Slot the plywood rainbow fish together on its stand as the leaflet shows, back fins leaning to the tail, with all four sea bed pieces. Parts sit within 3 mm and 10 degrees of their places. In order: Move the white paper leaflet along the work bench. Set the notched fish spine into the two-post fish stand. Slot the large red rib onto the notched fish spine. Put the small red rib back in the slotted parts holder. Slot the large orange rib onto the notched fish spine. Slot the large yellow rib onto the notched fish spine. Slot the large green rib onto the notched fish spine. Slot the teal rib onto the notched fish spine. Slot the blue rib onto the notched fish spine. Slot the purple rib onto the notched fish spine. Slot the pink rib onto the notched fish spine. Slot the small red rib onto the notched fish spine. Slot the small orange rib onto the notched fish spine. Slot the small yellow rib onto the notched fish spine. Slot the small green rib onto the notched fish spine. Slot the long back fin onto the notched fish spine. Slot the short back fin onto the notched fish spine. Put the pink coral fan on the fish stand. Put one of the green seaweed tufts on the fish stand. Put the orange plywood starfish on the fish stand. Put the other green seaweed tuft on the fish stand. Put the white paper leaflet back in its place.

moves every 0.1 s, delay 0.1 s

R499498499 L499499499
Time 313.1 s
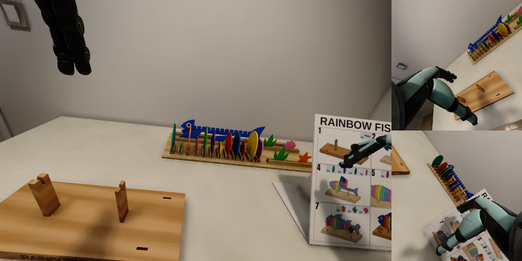C526 R577536294500600500480500598081t513490603i518589604m503590605e629522222 L475503275500600500520500402081t513510603i518411604m503410605e414491233 E486498

R499496498e500497501 L499496498
R500492497e498488495 L500491496e500490492
R500486496501500500500e498478492 L500486495501500500500e500481485
R500480496e498471492 L500481495e500476485
R500476497501500500500e499468494 L500477496501500500500e501473487
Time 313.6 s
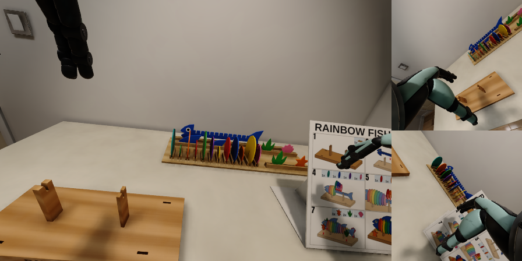C524 R576537296500600501479499598081t513490603i518589604m503590605e628522222 L474504277500600500521501402081t513510603i518411604m503410605e414491231 E487498

R499475498e500468497 L499475498e502472488
R499474499e500469500 L499474499e503472489
R499475499e501472501 L499475499e502474490
R499477499e502475502 L499478499e501476492
R500478499501500500500e503477503 L499480499e501477493
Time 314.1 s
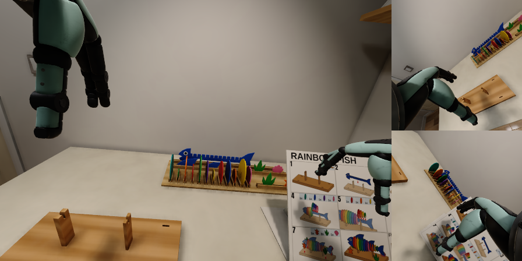C519 R573542308500600501479499598081t513490603i518589604m503590605e625523231 L472510287500600501521501402081t513510603i518411604m503410605e414494234 E486498

R499478499e503479504 L499479499501500500500e501477493
R499480499e503480505 L499479498e501478494
R499479499e503482506 L499479499e502478495
R499480499e503484507 L499480499e502478495
R500480499e504486508 L499480499e502478495
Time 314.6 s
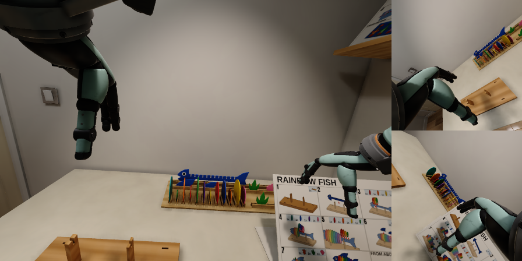C515 R571548319500600501478499598081t513490603i518589604m503590605e624529243 L469516297499600502522502402081t513510603i518411604m503410605e412498239 E486498

R500478499e504488510 L499479499e503477495
R499477499e503489511 L499478499e503477495
R499478499e502490511 L499478499e503478495
R499479499e501491511 L498479500e503479496
R499480499500500500500e501490509 L498480500e503479496
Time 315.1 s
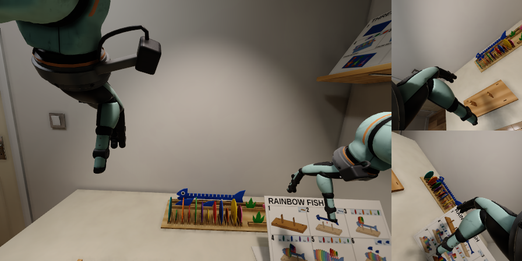C510 R568553329500600501478499597081t513490603i518589604m503590605e624537257 L467521307499600502522502403081t513510603i518411604m503410605e412501245 E486498

R499480499e500488507 L499481500e503479496
R499480499e499488507 L499480500e503479497
R499479499e499486507 L499479499499500499500e504479497
R499479500e498485505 L499479499e504479497
R499479500e498484505 L498480500500500500500e503480498
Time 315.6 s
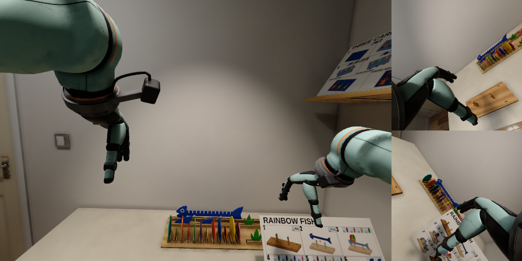C507 R566558338500600501477499597081t513490603i518589604m503590605e622545269 L465525316500600500523500403081t513510603i518411604m503410605e411504250 E486498

R499481500499500500500e498483503 L498482500e503480498
R499486499e499482501 L499486500e501482498
R499490499e499488501 L499490500500500500500e501488500
R499494500e499494502 L498495500e501495501
R499498500
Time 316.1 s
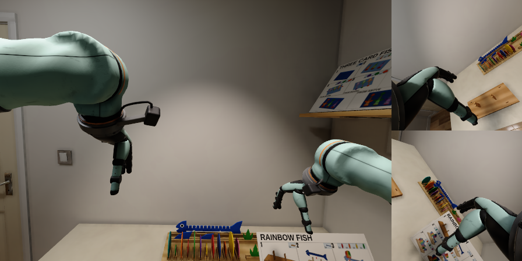C504 R564563345500600500477500597081t513490603i518589604m503590605e620548276 L463530323500600500523500403081t513510603i518411604m503410605e411506255 E486498

hold
hold
hold
hold
B503497497
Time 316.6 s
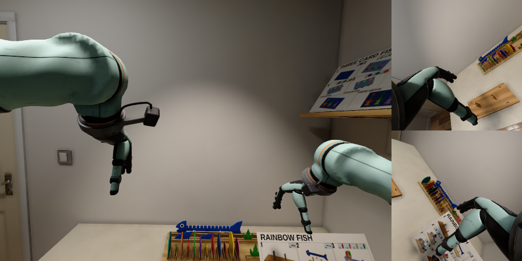C504 R564563345500600500477500597081t513490603i518589604m503590605e620547276 L463530323500600500523500403081t513510603i518411604m503410605e411505255 E486498

R499497498500500499500 B511490491
R501499501 B522482482
L504500506499500500500 B532473473
B539466467
B544463464
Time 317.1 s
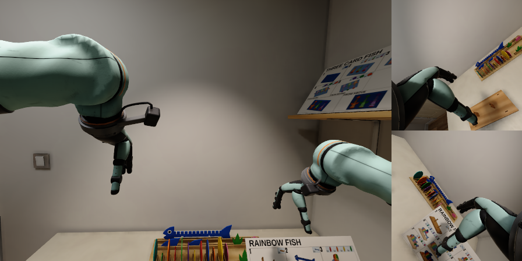C504 R565562346501600500477500597081t513490603i518589604m503590605e620548278 L463530324501600500523500403081t513510603i518411604m503410605e411506254 E487498

B545462463
B542463465
B537468469
B530475475
B520483483
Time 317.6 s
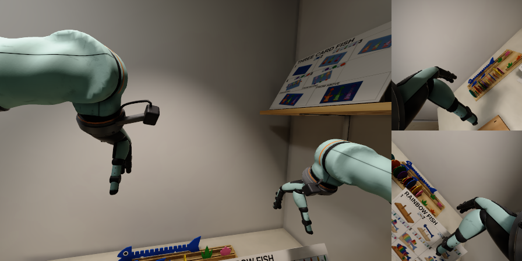C505 R564563344500600500477500597081t513490603i518589604m503590605e618547273 L463530322500600500523500403081t513510603i518411604m503410605e409505250 E486498

B509492492
hold
hold
hold
hold
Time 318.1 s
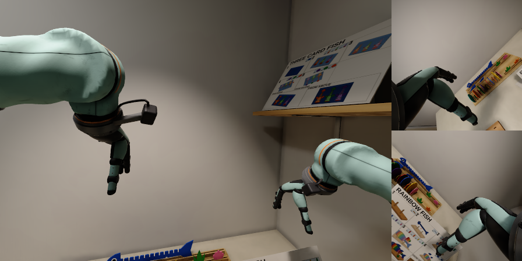C504 R564562344501600500477500597081t513490603i518589604m503590605e621547277 L462529323500600500523500403081t513510603i518411604m503410605e411505255 E486498

hold
R501500502 E495506
L499498498 E476527
E447558
E419588
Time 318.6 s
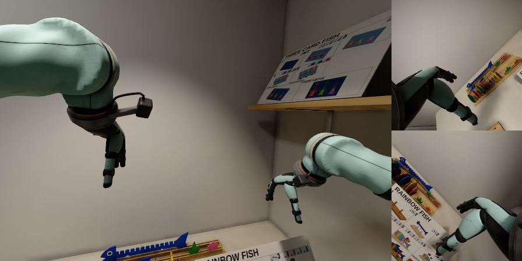C508 R557561348500600500472500596081t513490603i518589604m503590605e617546282 L457528321500600500528500404081t513510603i518411604m503410605e409504249 E483502

E404605
E406603
E427580
hold
hold
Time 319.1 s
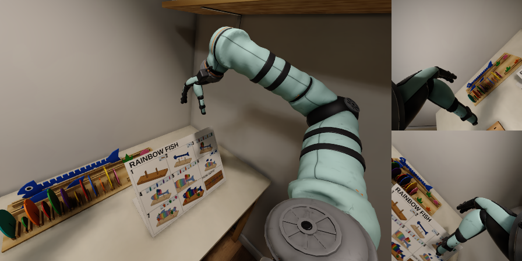C535 R497550363500600500433500574081t513490603i518589604m503590605e579535330 L419517295500600500567500426081t513510603i518411604m503410605e407492209 E457531

hold
hold
hold
hold
hold
R496508502499500499500t500504501i500496501m500496500
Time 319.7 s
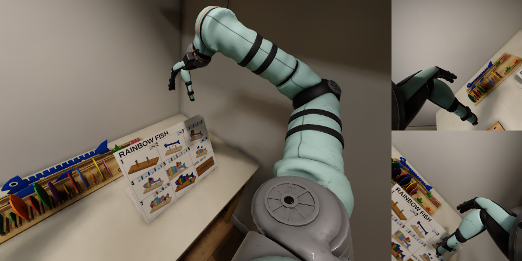C537 R492549363500600500430500571081t513490603i518589604m503590605e575534334 L416516292500600500570500429081t513510603i518411604m503410605e408492206 E455533

R491518505498500497500t500510501i500490501m500490500
R487526508494500494500t500511501i500488501m500488500
R484530510490500491500t500513500i500488500m500488500
R483533512489500489500t500511500i500489500m500488500
R483533512490500489500t500511500i500489500m500488500
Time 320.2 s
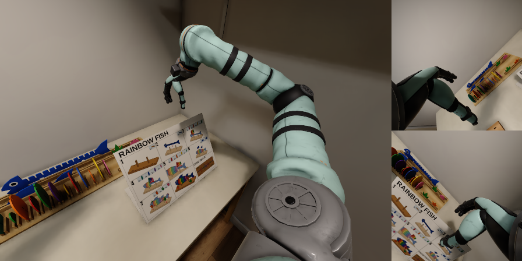C537 R486562368511599488431516570060t513503605i518575606m503576605e567540339 L416516292500600500570500429081t513510603i518411604m503410605e408492206 E455533

R484533511490500489500t500511500i500489500m500488500
R484533510489501489500t500510499i500496499m500498499
R484532510489501489500t500501500i500498500m500499500
R485531510491500490500t500502500i500498500m500498500
R488526508495500494500t501511499i500491499m500494500
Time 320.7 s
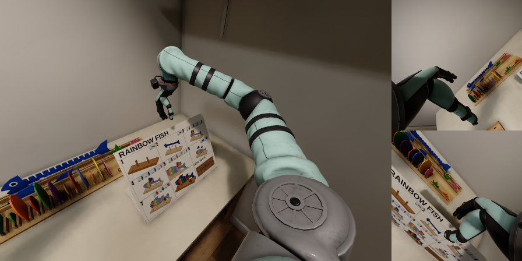C537 R478581374531589467438546564039t513515604i518565605m503567605e547548345 L417516292500600500570500429081t513510603i518411604m503410605e408492206 E455533

R492518506498500498500t500501500i500498500m500498500
R496508502t500507499i500496499m500497499
Rt499496500i500503500m500501500
R501498498m500500501
Ri500503501m500501501
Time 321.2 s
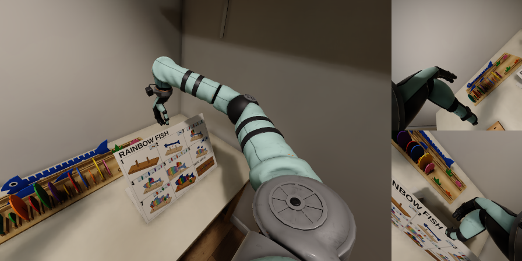C537 R475588376535586464439550562030t513519604i518560605m504562605e539552346 L417516291500600500570500429081t513510603i518411604m503410605e408491206 E455533

hold
hold
R500497498
R500496497
hold
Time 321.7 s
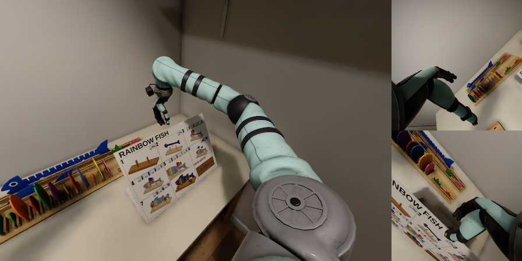C537 R475588376535587464439550562034t512517604i518563606m503563606e539552346 L417516292500600500570500429081t513510603i518411604m503410605e408491206 E455533

hold
hold
R503505493500500499500t500501501i500497500m500498500
R506513489t500505501i500494500m500494500
R507516488i500494500
R508516489t500506500i500494500m500494500
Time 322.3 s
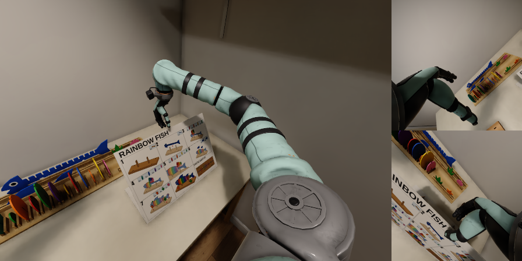C537 R476591374535586464440551562031t512517605i518560606m503561606e542553346 L417516292500600500570500429081t513510603i518411604m503410605e409491206 E455533

R507516491t500502499i500498499m500499499
R506513492t501511497i500493498m500496498
R504507495t500502500i500498500m500497500
Rt501507498i500495499m500497499
Rt502516494i499489496m500494498
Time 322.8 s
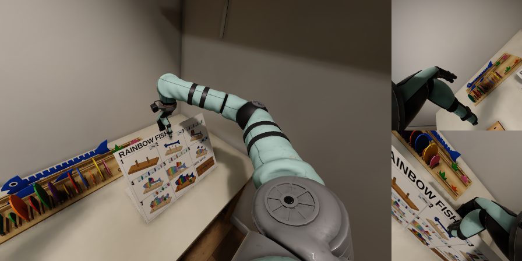C537 R479599370535586464440550562014t513527603i518552604m504555604e547556345 L417516292500600500570500429081t513510603i518411604m503410605e408492206 E455533

Rt500498501i500501501m500500501
Rt500500501i500500501m500500501
Rt500502500i500499500m500499500
Rt501512496i500491497m500495498
Rt501512496m500494498
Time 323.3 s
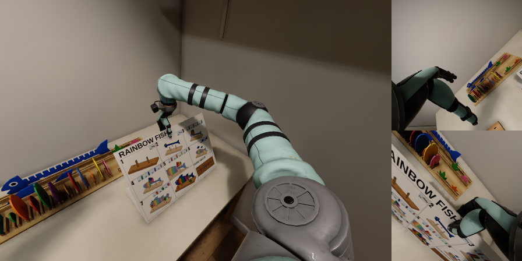C537 R479599370535586464440551562008t513531603i517549605m504552605e547556345 L417516292500600500570500429081t513510603i518411604m503410605e408491206 E455533

Rt499494502i500505501m500498501
Ri500505502m500499502
Rt499496501i500502501m500503501
Rt500506498i500495499m500500499
Rt501514495i500490496m500497498
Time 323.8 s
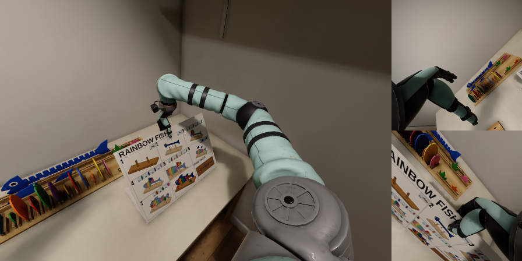C537 R479599370535586464440551562007t513530604i518551605m503548605e547556345 L417516292500600500570500429081t513510603i518411604m503410605e408492206 E455533

Rt500502501i500496501m500496501
R501497497501500500500t500494502i500503501m500498501
R507493492504500503500t500497501i500501500m500502501
R514489485506500506500t501505498i500497498m500500499
R519485480508501508500t501513495i499493497m500498498
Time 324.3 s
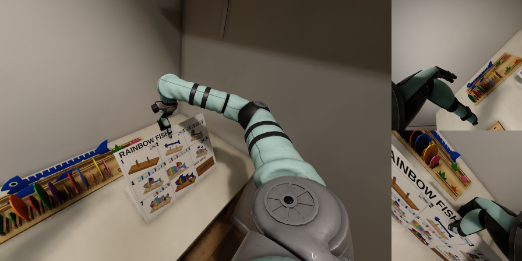C537 R480598369534588466439548563004t513531604i518548605m503547605e550556345 L417516292500600500570500429081t513510603i518411604m503410605e409491206 E455533

R522484477509500509500t501513495i499492497e541491489
R520484478508500509500t501511496i499491497m500496498
R516482481507500507500
R509477488
R501473496500500501500i500491496m501495498
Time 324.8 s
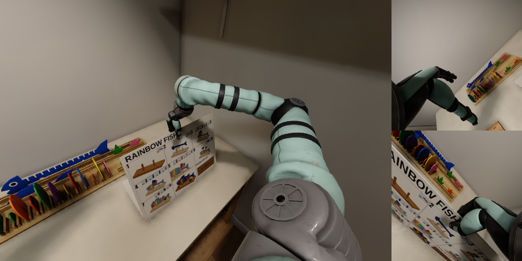C537 R490591359519596481433527569000t513535603i517546605m503547604e570549339 L416516292500600500570500429081t513510603i518411604m503410605e408492206 E455533

R494473502t501511496
R490477504
R490482504
R493486503501499500500
R497490500
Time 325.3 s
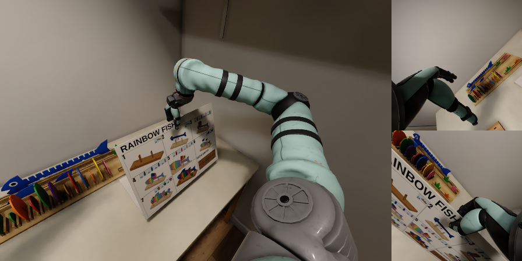C537 R487579360519596481433527569000t513535603i518546604m504547604e567545340 L416516292500600500570500429081t513510603i518411604m503410605e408492206 E455533

R499495498500500500500
hold
hold
B499499500
B494494500
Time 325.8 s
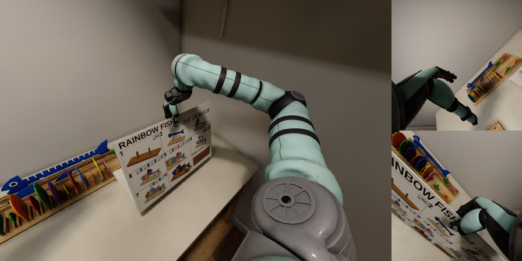C537 R486578361519596481433526569000t513535603i518546604m504547604e566545340 L417516292500600500570500429081t513510603i518411604m503410605e408492206 E455533

B485484500
B475473501
B467465501
B463461500
Rt502512495 B462461500
